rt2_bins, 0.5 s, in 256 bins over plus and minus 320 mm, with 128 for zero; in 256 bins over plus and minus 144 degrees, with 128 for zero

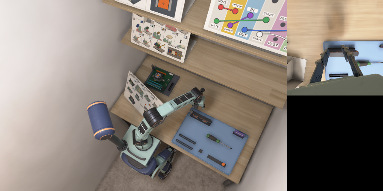R 459 -246 147, 10 -4 -99, 23 -97 6, 50. Base. Camera -139 -499 1800, 26 37 -89, 52 -83 -19

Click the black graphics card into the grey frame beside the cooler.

0 118 121 125 128 133 173 163 128 128 128
